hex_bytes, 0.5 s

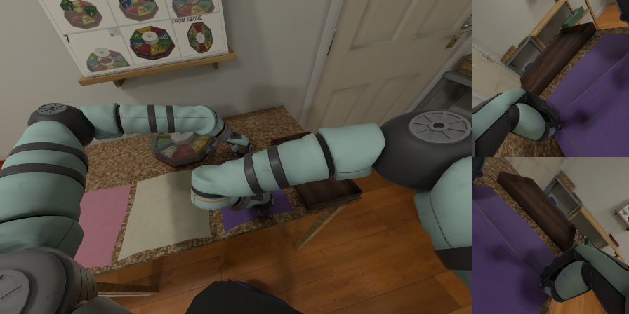R 26 431 186, 0 100 0, 98 0 20, 0, tips 14 34 102, 19 44 105, 3 48 104. L -14 431 379, 0 100 0, -98 0 -20, 0, tips 14 -37 103, 18 -48 105, 4 -46 103. Base. Head 20 36. Camera 1265, -6 75 66, 100 8 0

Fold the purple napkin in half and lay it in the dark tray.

8058027A5800800800FFF8008008008008008008008008007FF80079F800800800FF17FF7F37FC8048167FA800800800800800800800800
